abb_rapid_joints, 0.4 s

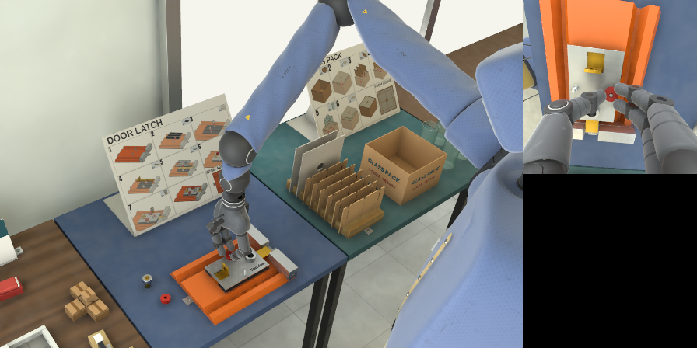R joints 110 21 -136 113 -49 3 -168, 669 -108 63, 0 -1 -100, 96 -28 1, 12, tips 0 -18 176, 15 17 178, -15 17 178. Torso joints 796. Base. Camera 73 862 1283, 37 -68 -64, -85 -52 7
MoveAbsJ [109.7,21.3,-135.7,113.3,-48.9,2.7,-168.4], vmax, fine, tool0;
g_MoveTo 11.7;
Set_thumb [0.0,-17.7,176.3];
Set_index [15.2,16.6,178.2];
Set_middle [-15.2,16.5,178.0];
Set_torso [795.6];
Set_base [0.0,0.0,0.0];

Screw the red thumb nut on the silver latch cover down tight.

MoveAbsJ [109.3,21.2,-135.8,113.1,-48.7,2.5,-168.6], vmax, fine, tool0;
g_MoveTo 12.5;
Set_thumb [0.0,-18.0,176.4];
Set_index [15.2,16.9,178.3];
Set_middle [-15.2,17.3,178.3];
Set_base [0.0,0.1,0.0];
